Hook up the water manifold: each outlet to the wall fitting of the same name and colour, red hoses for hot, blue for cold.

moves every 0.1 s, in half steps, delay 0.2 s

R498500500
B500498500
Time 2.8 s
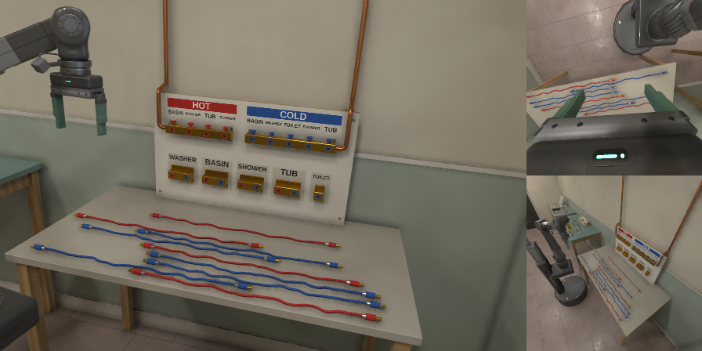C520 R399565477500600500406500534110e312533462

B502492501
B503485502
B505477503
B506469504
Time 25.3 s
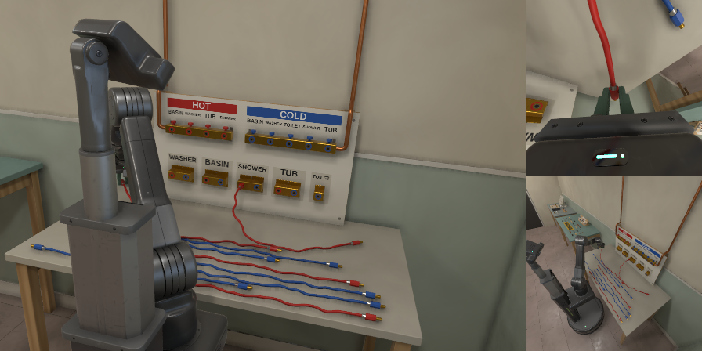C520 R378648609479586546409499459016e419554506

R603502544500560500500
R594516554500556500500
R572526560500542500500
R548526557502526500500
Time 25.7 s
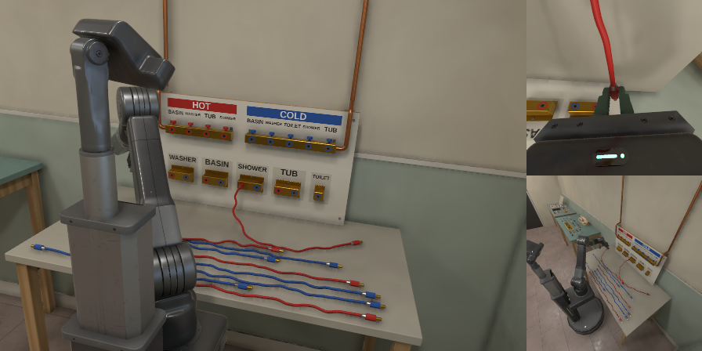C520 R400647617502587550400500504016e423554509

R529520550502514500500
R519508545
R510500533500502500500
R507498522
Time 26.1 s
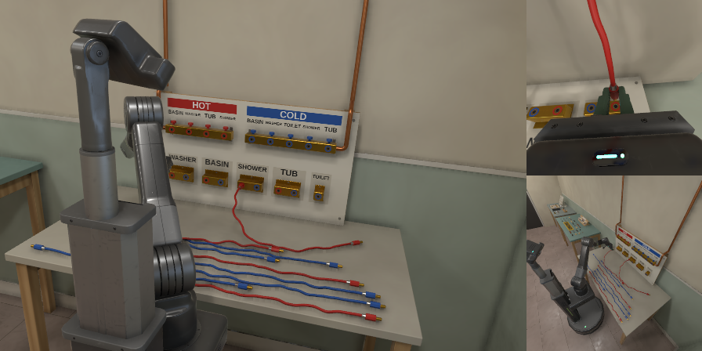C520 R410652630511586549402500522016e423561519

R505498510
R502498506
hold
R502498500
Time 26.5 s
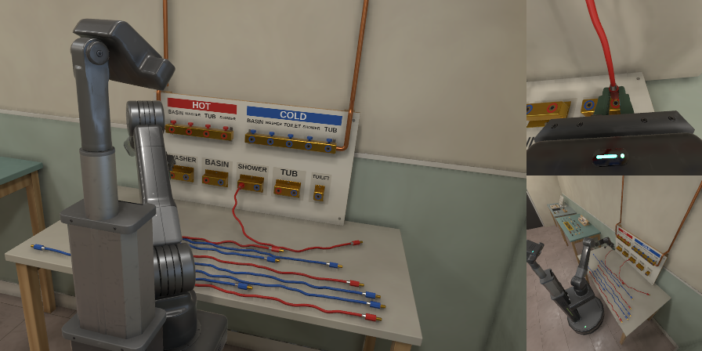C520 R411653635511586549402500522016e423565523

hold
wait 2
R502496500
R502496504498500500500
R503498508
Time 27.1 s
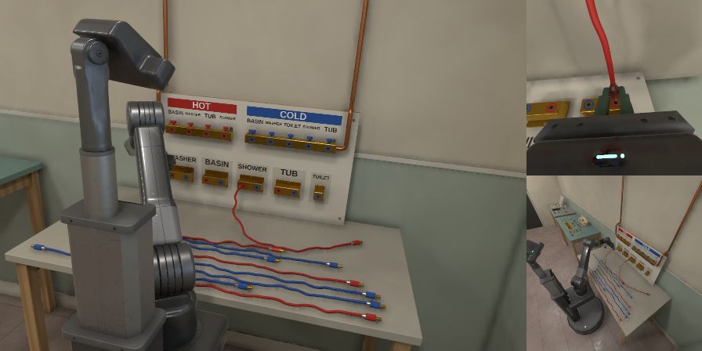C520 R411653635511586549402500522016e423566524

R504500508498500500500
R504498508
R504496508498500502500
R504498508
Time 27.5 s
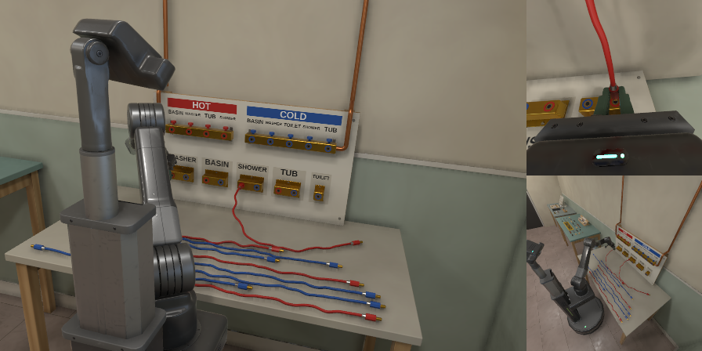C520 R411653637511587548402500522016e423567525

R505498510498500500500
R505496510
R505496510
R504498508
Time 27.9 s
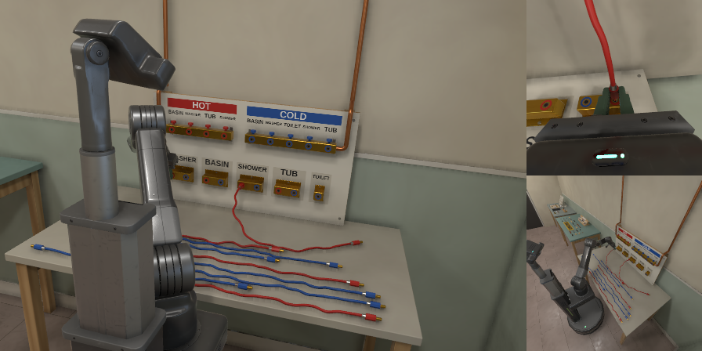C520 R412653640511588546402500522016e424569527

R505496510
R505496510
R505496512
R505496512500500500500
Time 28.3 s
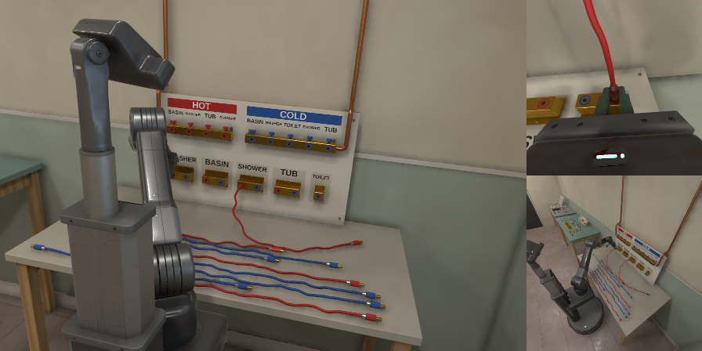C520 R412653641511588546402500522016e424571529

R505496514
R505496518
R505496520502498502500
R505496522
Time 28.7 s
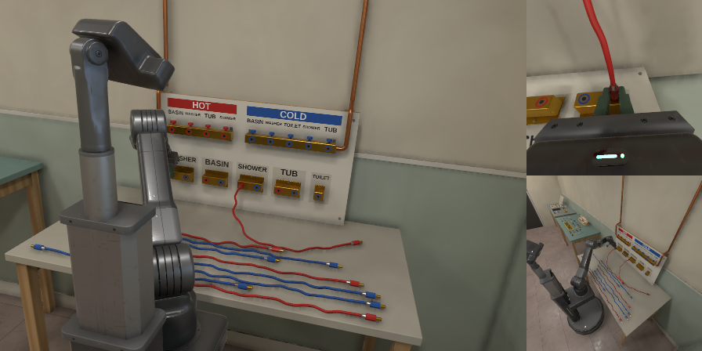C520 R413653643511589544402501522016e424573531

R506496526504500500500
R506494524
R508494528
R508496532
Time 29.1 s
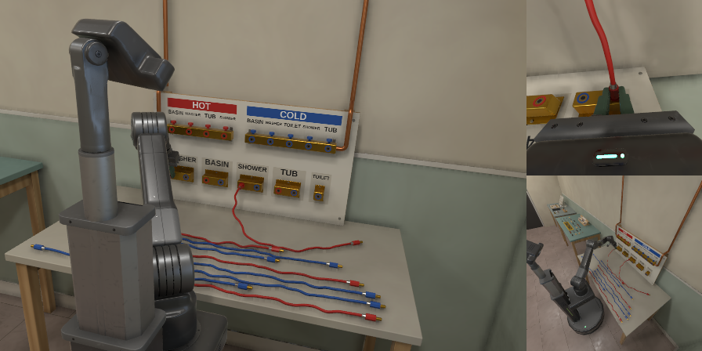C520 R413653644510590542402501522016e424575533

R508498534
R508500534
R502502504500500500500
hold
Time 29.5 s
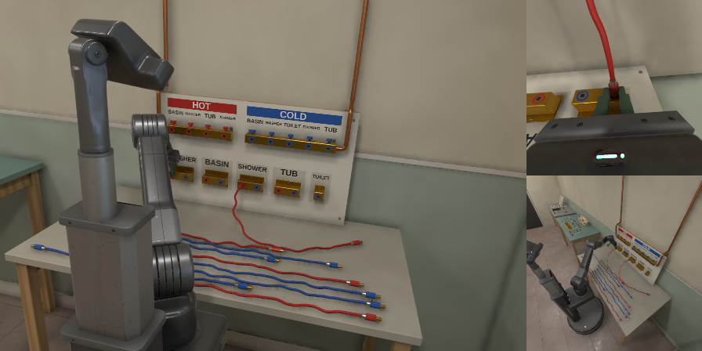C520 R413652645510591541402501522016e423577534

hold
hold
R504502506
hold
hold
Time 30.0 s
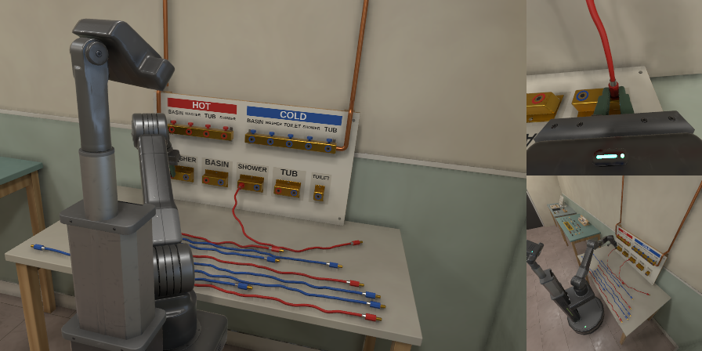C520 R413652645510591541402501522016e424576534

R504502502
hold
R502502502502500500500
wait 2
R502500494502500500520
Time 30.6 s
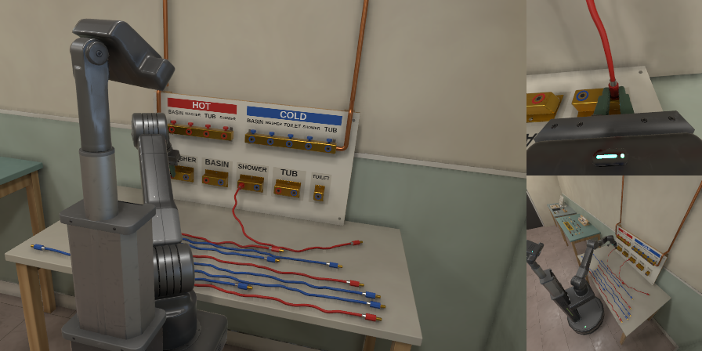C520 R413652645510591541402501522016e424576533

R501498490
R501496488
R501492490
R499484490500498500500
R499474484500492500500
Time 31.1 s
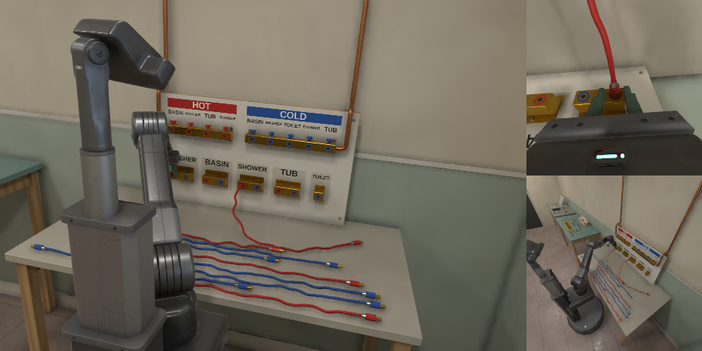C520 R413652644510590542402501522036e424574532

R496454468500484500500
R495438450500474500500
R497440428502460502500
R502454412502446502500
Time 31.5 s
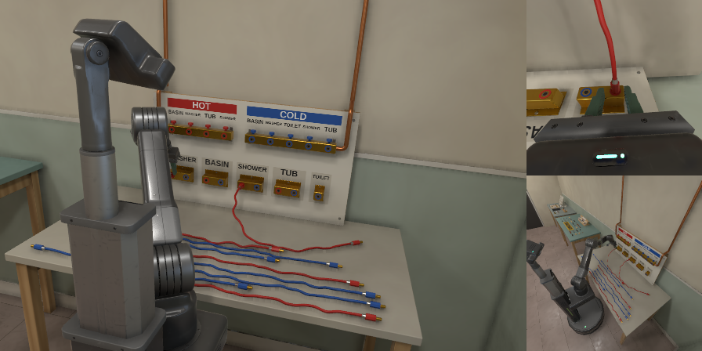C520 R413647640508590542401501516036e425569528

R504470404502440500500
R504486404502438500500
R504502406502438502500
R506514407502438504500
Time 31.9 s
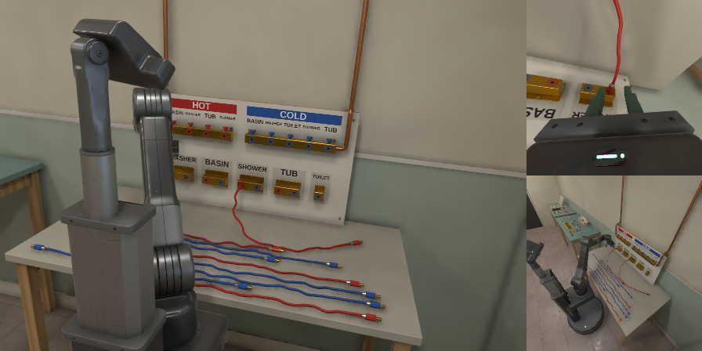C520 R412637623491589544402501479036e432553511

R504526408502438502500
R504536408502438502500
R504550408500438502500
R504562410500440504500
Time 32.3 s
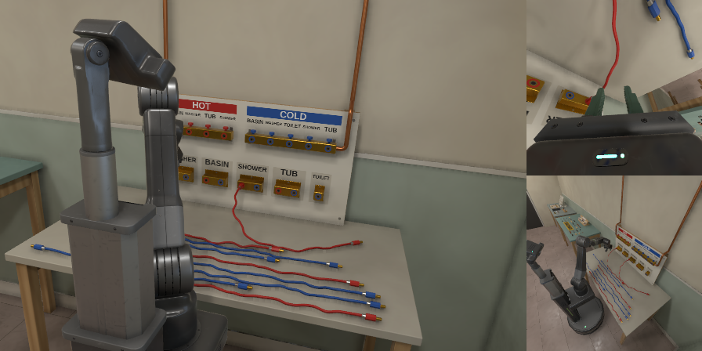C520 R413640603471588537422501437036e439544499

R503570414500442504500
R501570422500448502500
R496562440500460502500
R491554460500472502500
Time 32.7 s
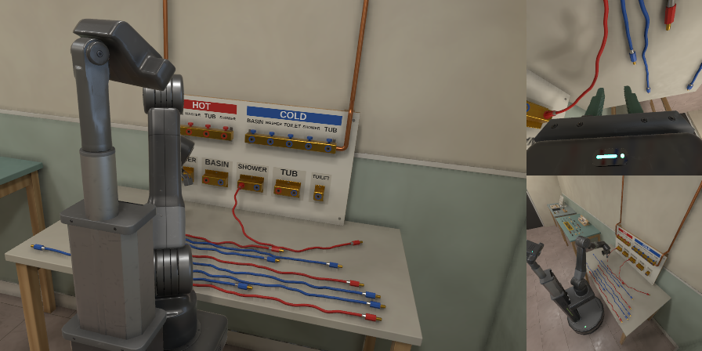C520 R414653583455587521457500410036e443543498

R489548477500482500500
R483542489500490500500
R484534497
R488522499
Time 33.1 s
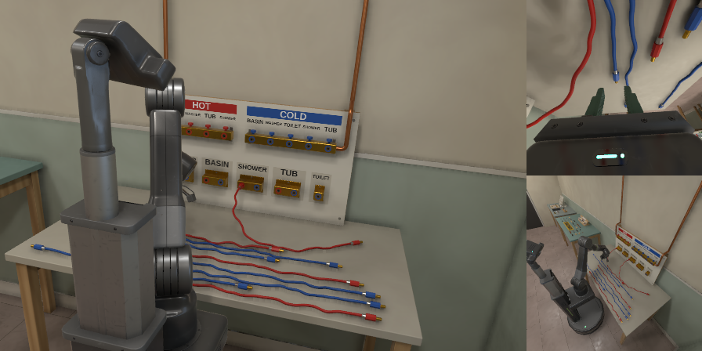C520 R412665574450586511479500402036e442546504

R494512498
hold
hold
hold
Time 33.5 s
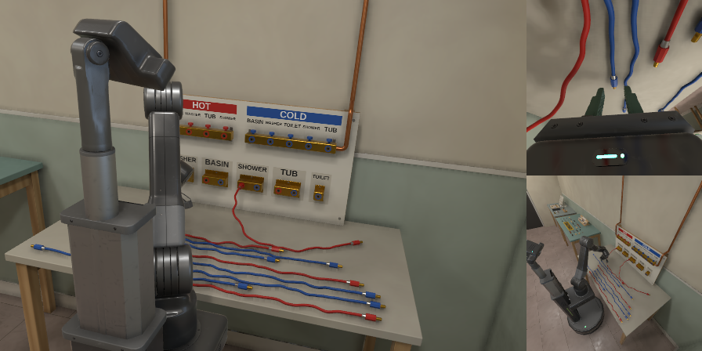C520 R409671574450586510480500402036e440549508

R496504500
R492512503500502500497
R484524503500502498500
R478534505500504498500
R476538508
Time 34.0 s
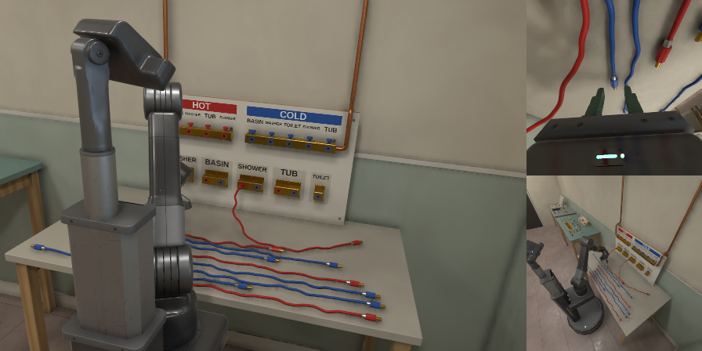C520 R408673574450586510480500402036e440550509

R478536505502502500500
R484526503
R490516501500500500467
R496508498
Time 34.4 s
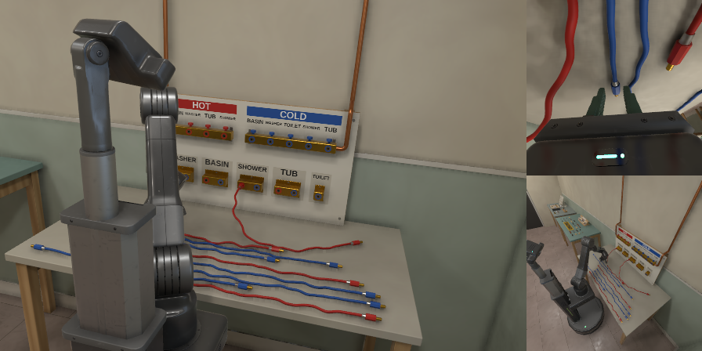C520 R403681576451587511478500402033e435554514

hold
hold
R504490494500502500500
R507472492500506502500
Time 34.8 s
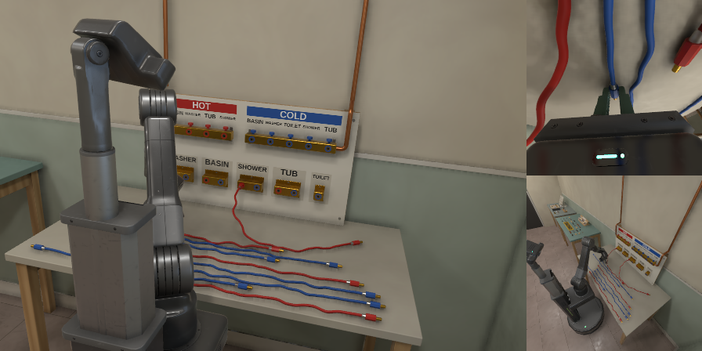C520 R402683576451587511478500402016e434555516

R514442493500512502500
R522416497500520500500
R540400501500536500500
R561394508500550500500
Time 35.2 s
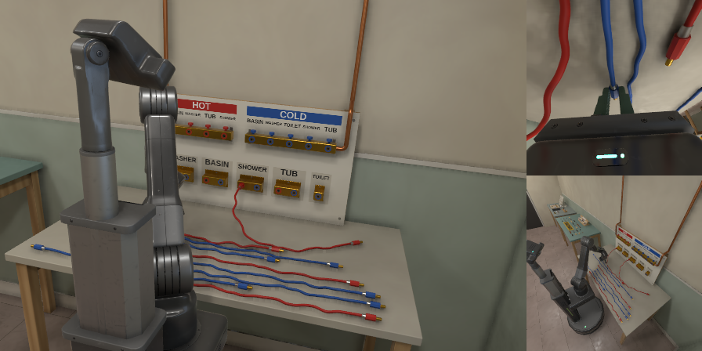C520 R403677576451586513473500404017e436551511

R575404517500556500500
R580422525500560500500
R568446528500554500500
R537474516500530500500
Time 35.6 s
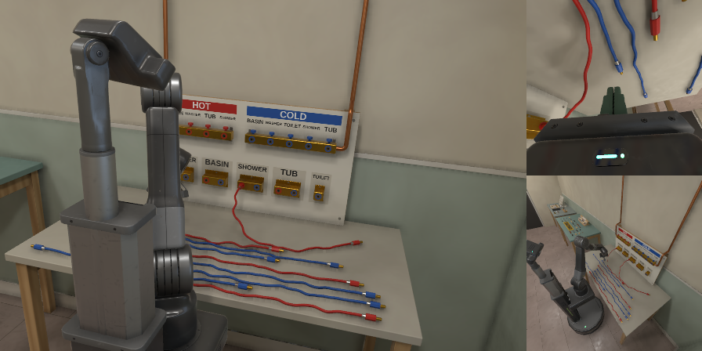C520 R415655578458586529443500418000e443541492

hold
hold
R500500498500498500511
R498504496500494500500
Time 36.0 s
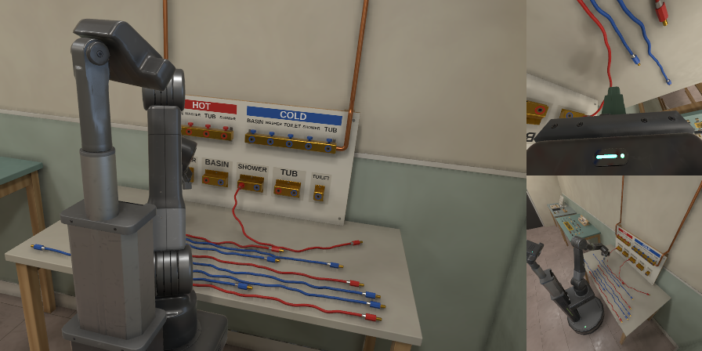C520 R424648582467586538424499435000e446539487

R492512495500488500533
R486522493500476500500
R479532489500464500506
R473542488500454500500
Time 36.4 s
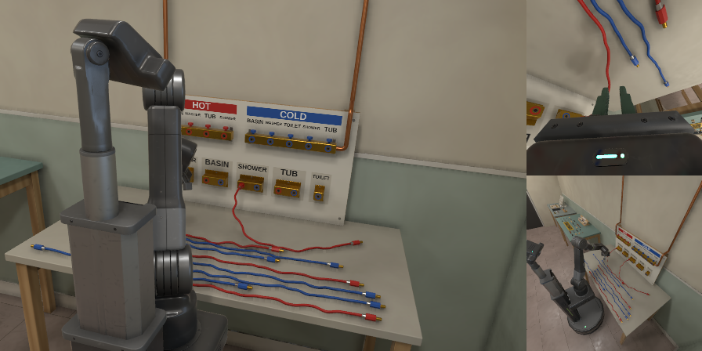C520 R423649581465586536427499431030e446539488

R471548486500450500500
R471548488502458500500
R474542494502470500500
R476540498500482500500
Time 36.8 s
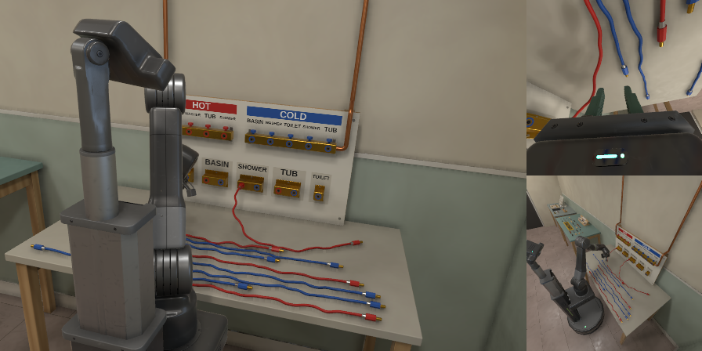C520 R418659579456587523453499412036e444543497

R478538501500492500500
R482532503
R488522501
R494510500500500500500
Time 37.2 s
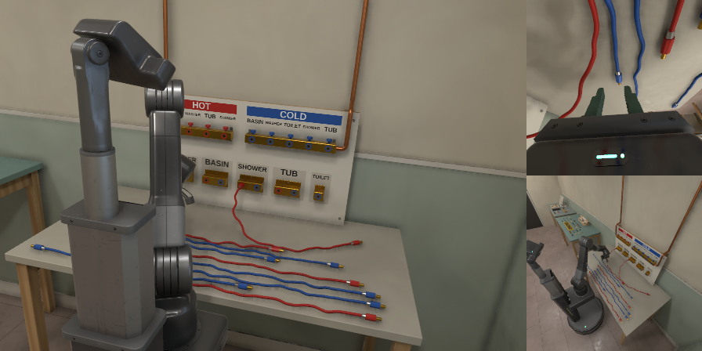C520 R412668579453586516467500406036e441548506

R498502498
R500500498
hold
hold
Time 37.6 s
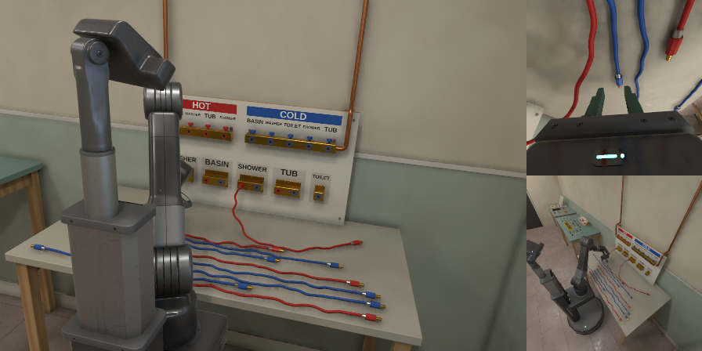C520 R410671579453587516467500405036e440549508

hold
R498504496500498500500
R492512495
R486524495500496500500
R480532493500494500500
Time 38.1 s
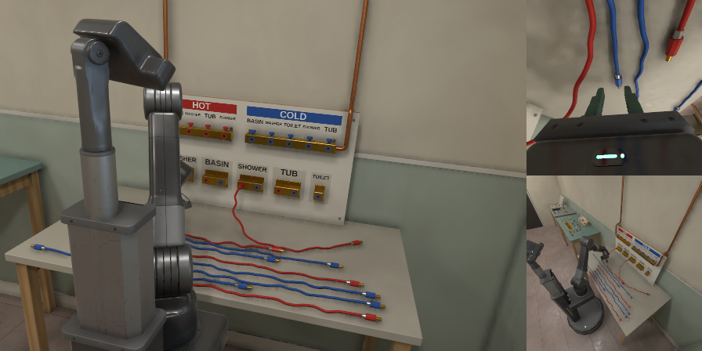C520 R409672579453587516468500405036e440549509

R478536497502494500500
R478536499
R484526499500498500500
R492516499500500500464
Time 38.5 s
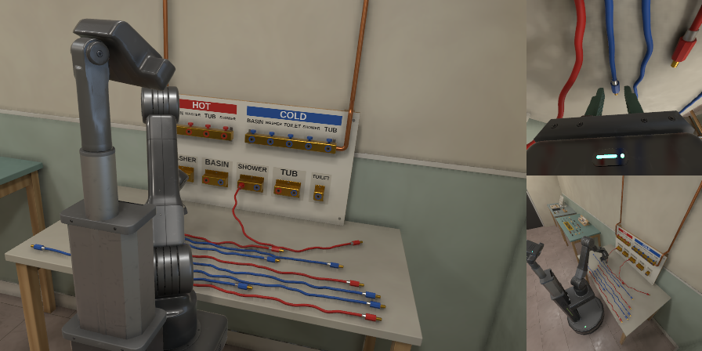C520 R405680578452587514472500404036e437553513

R498506498
R500502498
R500500498
hold
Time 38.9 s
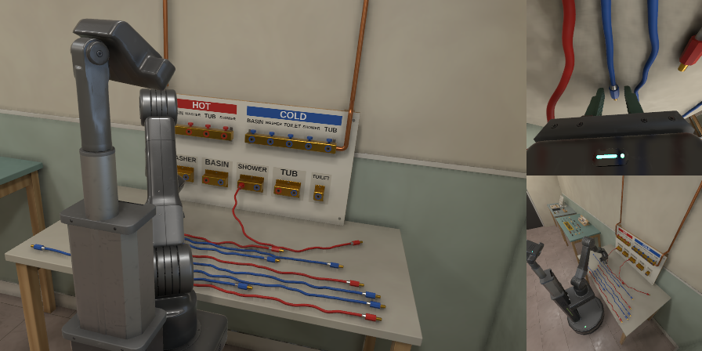C520 R403683579452587514472500404034e435555516

hold
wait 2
R502486498500502500500
R506470498500506500500
R510442497500512500500
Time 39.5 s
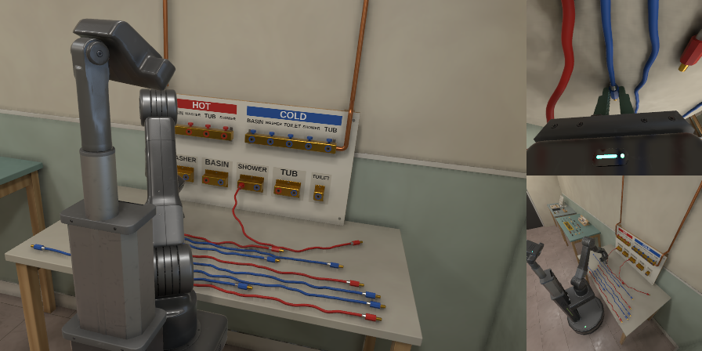C520 R403683579452587514472500404016e435555516

R514418499500522500500
R520402505500536500500
R523398517500550500500
R524412529500558500500
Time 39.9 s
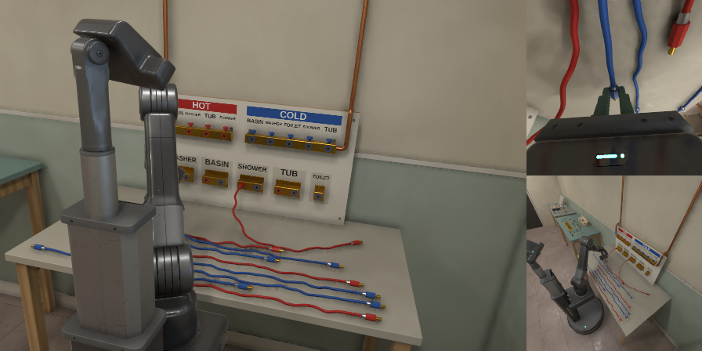C520 R405672579454587519462500407016e437549507

R525430541500558500500
R525446553502558500500
R526456562502558500500
R526468566500558500500
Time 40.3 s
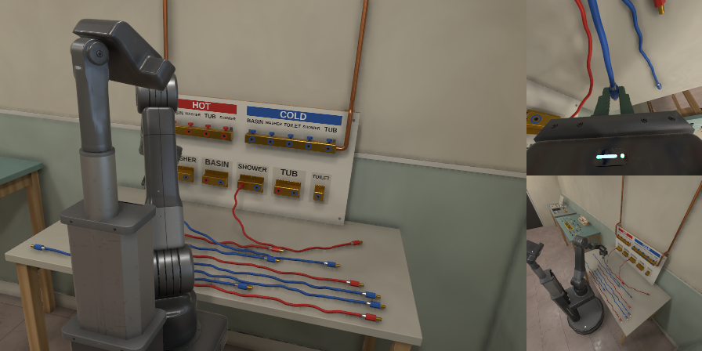C520 R410653585465587535429500429016e440542493

R528476566500556500500
R528486564502558500500
R528496562502560500500
R528510570500560502500
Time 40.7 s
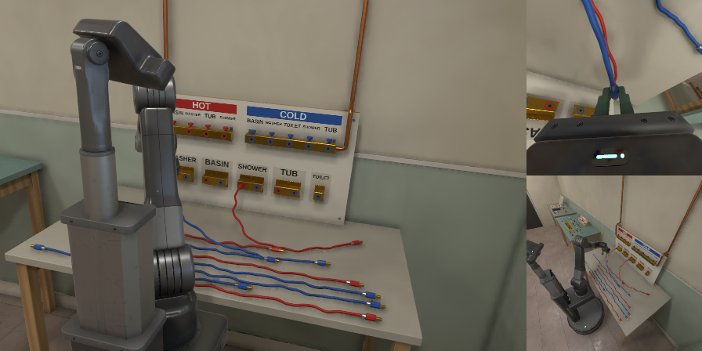C520 R416646599483587546406500465016e437543495

R531522578500556502500
R529530574502542500500
R522530565502526500500
R518520555500514500500
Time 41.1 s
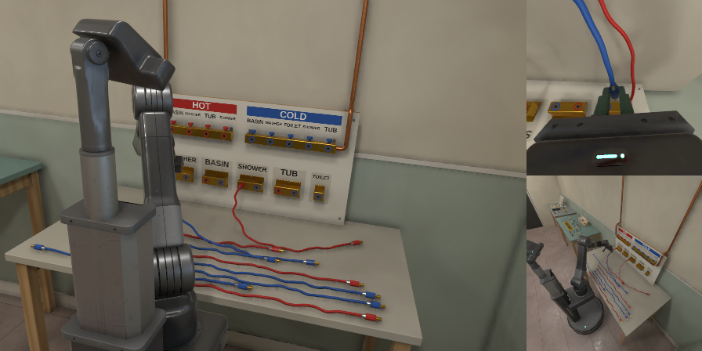C520 R422648615504587549400500508016e433550508

R515508545500508500500
R510502533
R507498522
R505498512
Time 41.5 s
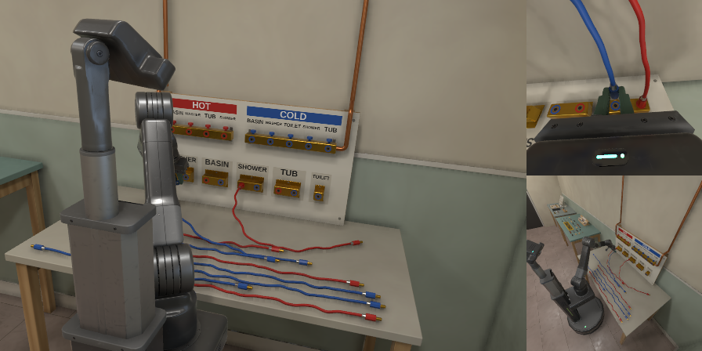C520 R426653628511587548402500521016e431559519

R502498506
hold
R502496500
hold
